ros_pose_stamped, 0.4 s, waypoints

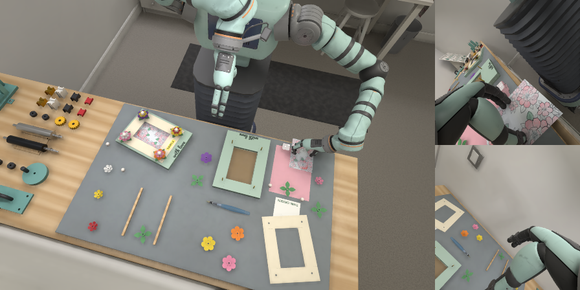R 476 54 415, 0 0 -100, 100 0 0, 81, tips 13 -10 103, 18 89 104, 3 90 105. L 340 368 21, 1 -1 -100, -1 100 -1, 51, tips 11 -7 104, 17 -71 105, 3 -70 105. Base. Camera 866 120 911, -46 -9 -88, -25 97 4
right_pose: {position: {x: 0.4760, y: 0.0535, z: 0.4148}, orientation: {x: 0.707, y: 0.707, z: 0.001, w: 0.000}}
right_gripper: {position: 0.0806}
right_thumb: {thumb_x: 0.0126, thumb_y: -0.0103, thumb_z: 0.1033}
right_index: {index_x: 0.0178, index_y: 0.0890, index_z: 0.1043}
right_middle: {middle_x: 0.0034, middle_y: 0.0896, middle_z: 0.1053}
left_pose: {position: {x: 0.3397, y: 0.3680, z: 0.0209}, orientation: {x: -0.005, y: 1.000, z: -0.004, w: 0.004}}
left_gripper: {position: 0.0506}
left_thumb: {thumb_x: 0.0109, thumb_y: -0.0073, thumb_z: 0.1042}
left_index: {index_x: 0.0174, index_y: -0.0706, index_z: 0.1051}
left_middle: {middle_x: 0.0033, middle_y: -0.0705, middle_z: 0.1049}
base: {forward: 0.0000, left: 0.0000, turn_left: 0.000}

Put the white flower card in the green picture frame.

right_pose: {position: {x: 0.4762, y: 0.0534, z: 0.4150}, orientation: {x: 0.707, y: 0.707, z: 0.001, w: 0.001}}
left_pose: {position: {x: 0.3168, y: 0.3684, z: 0.0211}, orientation: {x: -0.001, y: 1.000, z: -0.006, w: 0.000}}
left_gripper: {position: 0.0491}
left_thumb: {thumb_x: 0.0158, thumb_y: -0.0087, thumb_z: 0.1051}
left_index: {index_x: 0.0174, index_y: -0.0711, index_z: 0.1054}
left_middle: {middle_x: 0.0033, middle_y: -0.0708, middle_z: 0.1058}
base: {forward: 0.0000, left: 0.0001, turn_left: 0.000}
